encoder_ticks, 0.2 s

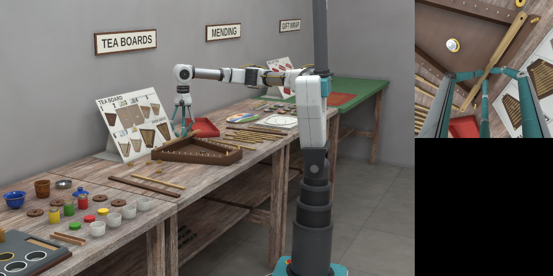R joints 89 39 -77 73 -98 96 -134, 646 -196 82, 0 0 -100, 98 -21 0, 20, tips 0 -5 199, 17 14 200, -17 14 200. Torso joints 284. Base. Camera -212 1920 687, 32 -91 -26, -94 -33 1
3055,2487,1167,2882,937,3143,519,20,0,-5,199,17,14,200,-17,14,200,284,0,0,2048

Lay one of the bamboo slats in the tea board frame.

3047,2462,1162,2855,927,3125,510,5,0,2,196,17,10,199,-16,10,199,284,0,0,2048
